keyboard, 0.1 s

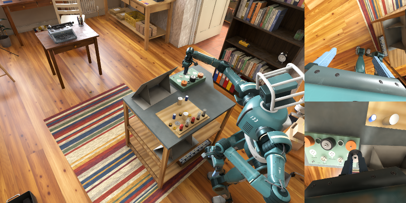R 359 1068 1466, 0 100 -1, -56 -1 -83, 17. L 411 1074 571, 0 100 0, 1 0 100, 110. Base. Camera 1282, 4 70 71, 100 -5 0

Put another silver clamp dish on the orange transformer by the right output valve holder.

R> d3 f20 w3 x6
